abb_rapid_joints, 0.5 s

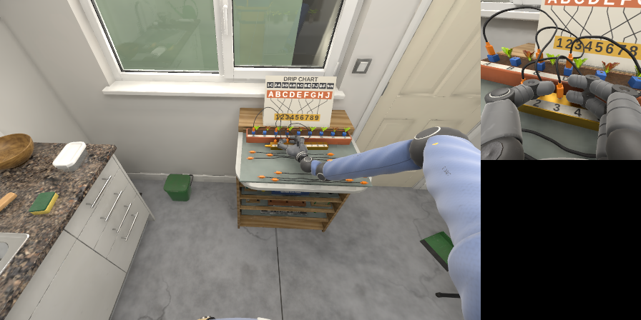R joints 74 32 -135 70 39 -30 -170, 1065 -262 907, 95 22 -21, 22 -98 0, 20, tips 0 -22 159, 15 21 160, -15 20 160. Torso joints 897. Base. Camera 139 -6 1712, 68 2 -73, 2 -100 0
MoveAbsJ [73.6,32.3,-134.7,69.6,39.2,-30.5,-169.7], vmax, fine, tool0;
g_MoveTo 19.7;
Set_thumb [0.0,-21.8,158.7];
Set_index [15.2,20.6,159.9];
Set_middle [-15.2,20.2,159.9];
Set_torso [896.6];
Set_base [0.0,0.0,0.0];

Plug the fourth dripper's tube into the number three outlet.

MoveAbsJ [73.7,32.2,-134.6,69.5,39.3,-30.5,-169.8], vmax, fine, tool0;
g_MoveTo 19.8;
Set_thumb [0.0,-21.7,158.7];
Set_index [15.2,20.9,160.2];
Set_middle [-15.2,20.0,160.0];
Set_base [-0.1,0.0,0.0];
